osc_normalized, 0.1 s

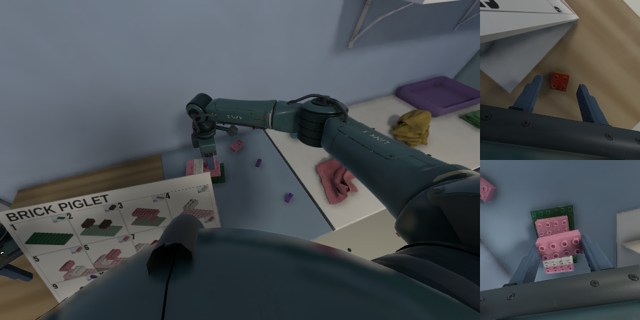R 537 -28 870, -1 0 -100, -100 5 1, 62. L 331 456 820, -22 -14 -97, -50 86 -1, 55. Base. Head -15 50. Camera 104 -20 1364, 62 -17 -77, -26 -97 0

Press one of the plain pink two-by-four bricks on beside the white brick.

[0.024, 0.028, -0.036, -0.002, 0.007, -0.030, 0.04, 0.000, 0.000, 0.000, 0.000, 0.000, 0.000, -0.01, 0.000, 0.000, 0.000, 0.000, 0.000]
